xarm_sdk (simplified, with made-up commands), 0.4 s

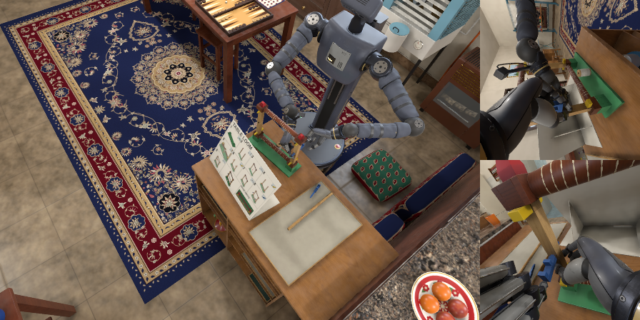R 610 205 145, 3 82 -57, 100 -3 1, 0, tips 17 45 120, 15 75 127, 7 45 63, -10 43 56, -22 41 51. L 551 223 180, 76 -5 -65, 3 100 -4, 9, tips 15 -30 124, 15 -65 126, 6 -43 74, -10 -41 65, -22 -39 59. Base. Camera 1419 583 1499, -36 -35 -87, -74 67 4
right.set_servo_cartesian([609.6, 205.1, 144.8, 178.6, -55.0, 89.7])
right.set_gripper_position(0)
right.move_thumb(16.7, 45.2, 119.8)
right.move_index(15.0, 75.1, 127.3)
right.move_middle(6.7, 45.1, 62.8)
right.move_ring(-9.7, 42.8, 56.2)
right.move_little(-21.7, 41.4, 51.2)
left.set_servo_cartesian([551.3, 222.5, 180.4, -176.3, 49.7, -178.7])
left.set_gripper_position(82)
left.move_thumb(15.4, -29.8, 124.3)
left.move_index(15.1, -64.8, 125.9)
left.move_middle(6.1, -43.5, 73.8)
left.move_ring(-10.2, -40.6, 65.4)
left.move_little(-21.5, -39.0, 59.2)
base.move(0.0, 0.0, 0.0)

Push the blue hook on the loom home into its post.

right.set_servo_cartesian([597.9, 206.2, 140.2, 180.3, -54.8, 88.8])
right.move_thumb(19.4, 67.1, 106.7)
right.move_index(24.8, 16.7, 99.1)
right.move_middle(6.7, 45.1, 62.7)
right.move_ring(-9.9, 42.3, 55.8)
right.move_little(-21.1, 41.0, 51.6)
left.set_servo_cartesian([571.7, 223.8, 181.3, -176.3, 50.2, -178.0])
left.set_gripper_position(98)
left.move_thumb(15.7, -30.2, 124.3)
left.move_index(12.9, -68.8, 126.6)
left.move_middle(6.1, -43.4, 73.3)
left.move_ring(-10.2, -40.6, 65.1)
left.move_little(-20.7, -39.1, 58.8)
base.move(0.2, 0.0, 0.0)
